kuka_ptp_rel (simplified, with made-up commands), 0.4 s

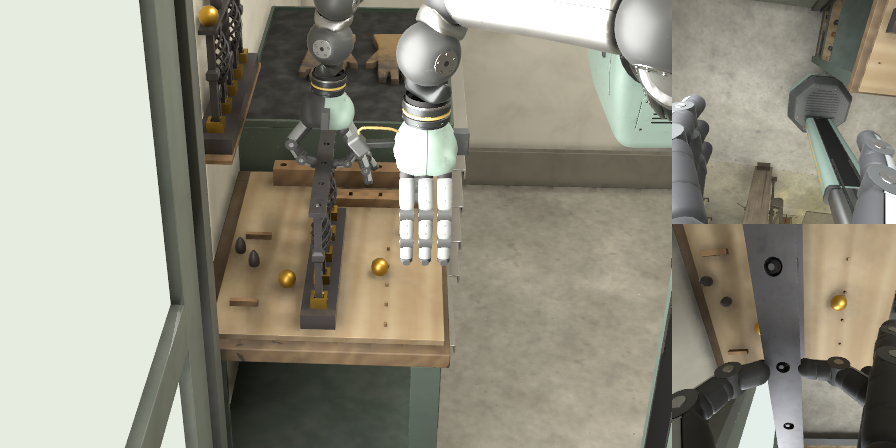R joints 101 26 -113 96 -69 5 -19, 557 -132 1090, 6 1 -100, -100 3 -6, 21, tips 0 -20 128, 23 86 142, 0 19 130, -23 78 145. L joints 155 58 -142 127 -78 27 -123, 409 339 1268, 0 0 -100, 0 -100 0, 126, tips 0 76 145, 23 -74 147, 0 -74 147, -23 -74 147. Torso joints 923. Base. Camera 479 1578 2025, 3 -85 -52, -100 -3 -1

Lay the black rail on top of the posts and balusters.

R: PTP_REL {A1 -1.28, A2 -0.29, A3 -0.44, A4 -0.73, A5 0.88, A6 -0.96, A7 -0.38}
R: GRIP(7.0)
